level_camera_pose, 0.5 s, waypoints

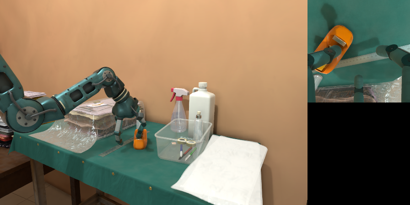R -103 300 817, -2 98 21, -99 1 -14, 70, tips 0 -43 153, 37 22 153, -38 22 152. Camera 351, 0 21 98, 100 0 0
R474575454498598521401501486070t500500500i500500500m500500500

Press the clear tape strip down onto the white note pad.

R476576453496597524403501478071
